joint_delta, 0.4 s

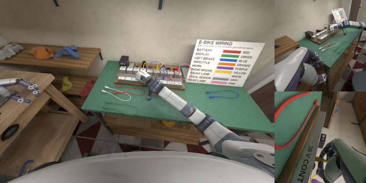R joints 32 27 -47 105 0 -42 -25, 649 -71 68, 87 -23 -43, 31 94 13, 0, tips 15 35 106, 19 56 108, 6 45 63, -10 43 56, -22 42 51. L joints 78 95 -81 83 146 -83 -49, 389 479 183, -25 -49 -84, -75 64 -15, 24, tips 15 -28 124, 21 -66 125, 4 -66 125, -12 -67 122, -27 -69 109. Torso joints 673. Base. Camera 124 -3 538, 61 -3 -79, -5 -100 0

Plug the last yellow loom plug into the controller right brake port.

R505504498509509488497499t507519489i504482487m500500500r500500500l500500500 L501501501502500500501499t500500500i500500499m500501500r500500500l500500500 B500500500
